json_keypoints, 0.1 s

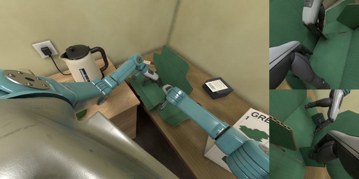R 532 103 50, 34 -24 -91, 62 78 3, 0, tips 15 42 124, 16 54 125, 7 45 63. L 545 243 38, 3 -6 -100, -52 85 -7, 71, tips 16 12 123, 15 -104 124, 6 -43 74. Base. Head 38 53. Camera 104 45 617, 47 37 -80, 62 -78 0
{"right": {"points": [491.2, 131.4, 158.8, 526.3, 95.1, 49.5, 538.6, 110.7, 50.1], "thumb": [14.8, 41.9, 123.7], "index": [16.4, 53.6, 125.0], "middle": [6.8, 44.7, 62.6]}, "left": {"points": [541.5, 249.8, 157.7, 522.0, 281.6, 34.8, 568.9, 203.8, 41.0], "thumb": [15.6, 12.4, 122.6], "index": [15.1, -103.9, 124.3], "middle": [6.5, -43.4, 74.1]}, "base": [0.0, 0.0, 0.000], "head": [0.670, 0.930]}

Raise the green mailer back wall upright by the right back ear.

{"right": {"points": [491.1, 130.4, 145.6, 524.3, 93.7, 35.8, 536.7, 109.4, 36.1], "thumb": [19.8, 69.0, 110.6], "index": [22.2, 27.1, 110.7], "middle": [6.8, 44.2, 63.1]}, "left": {"points": [548.8, 257.1, 156.4, 526.4, 284.3, 32.8, 583.6, 212.6, 41.0], "thumb": [15.6, 12.6, 122.5], "index": [15.1, -105.9, 123.9], "middle": [6.5, -43.4, 73.7]}, "base": [-0.1, 0.0, 0.000], "head": [0.669, 0.930]}
